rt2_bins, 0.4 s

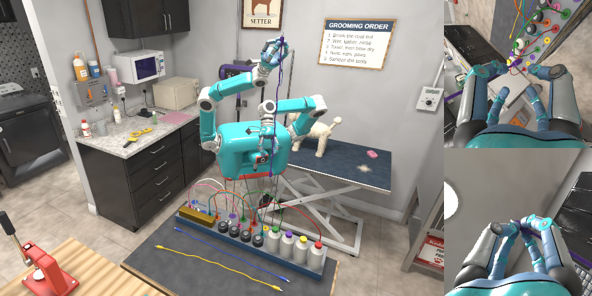R 451 -66 1803, 67 8 74, 44 76 -48, 7, tips 0 -5 122, 16 0 123, 0 15 123, -6 0 123. L 417 -59 1322, 59 -11 -80, -69 -58 -43, 44, tips 0 29 123, 29 0 123, 0 -29 123, -28 0 123. Base. Camera 1383 -461 1923, -86 17 -48, 20 98 -1

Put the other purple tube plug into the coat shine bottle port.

0 128 128 128 128 128 128 255 128 128 128 128 128 128 128 128 128 128 128 128 149 128 93 128 128 128 164 128 128 128 128 128 128 128 128 128 128 128 128 128 128 128
